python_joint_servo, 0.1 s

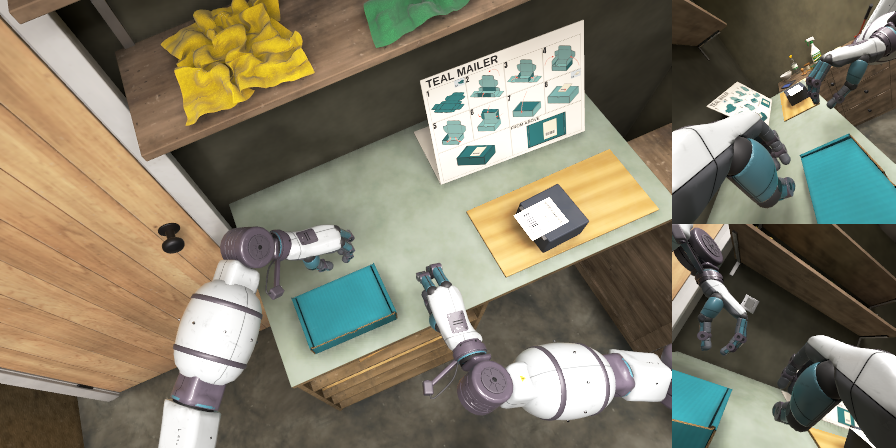R joints 55 30 -65 130 -34 -85 77, 643 7 136, 71 6 -70, 70 -14 70, 23, tips 22 36 153, 30 80 154, 6 80 154. L joints 91 48 -68 85 111 -65 -50, 771 179 146, -2 -15 -99, -21 97 -15, 22, tips 21 -37 153, 30 -79 154, 6 -80 155. Torso joints 485. Base. Camera 335 148 1200, 44 0 -90, -29 -95 -15
right.servo_j([0.957, 0.524, -1.129, 2.263, -0.600, -1.481, 1.339])
right.gripper.move(0.023)
right.move_thumb(0.022, 0.036, 0.153)
right.move_index(0.030, 0.080, 0.154)
right.move_middle(0.006, 0.080, 0.154)
left.servo_j([1.591, 0.833, -1.179, 1.475, 1.938, -1.143, -0.878])
left.gripper.move(0.022)
left.move_thumb(0.021, -0.037, 0.153)
left.move_index(0.030, -0.079, 0.154)
left.move_middle(0.006, -0.080, 0.155)
torso.move(0.485)
base.move(0.000, 0.000, 0.000)

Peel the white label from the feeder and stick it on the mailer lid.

right.servo_j([0.913, 0.558, -1.122, 2.248, -0.767, -1.550, 1.400])
right.gripper.move(0.024)
left.servo_j([1.526, 0.860, -1.125, 1.517, 2.001, -1.067, -0.952])
left.gripper.move(0.025)
left.move_thumb(0.022, -0.035, 0.153)
left.move_index(0.030, -0.081, 0.154)
left.move_middle(0.006, -0.081, 0.154)
